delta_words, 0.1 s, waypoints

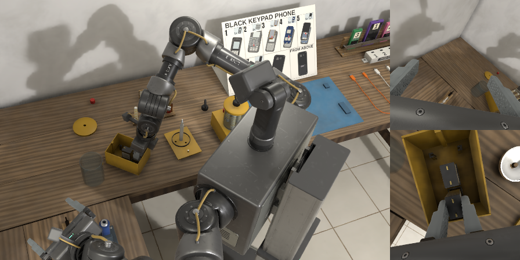R -110 1338 993, -22 97 9, 38 0 92, 21. L -262 992 527, -67 40 63, 60 -21 77, 110. Base. Camera 1405, 5 77 64, 100 -7 0

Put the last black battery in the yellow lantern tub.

R down 1 away 3 cw 1 close 7 L away 1 B501500500
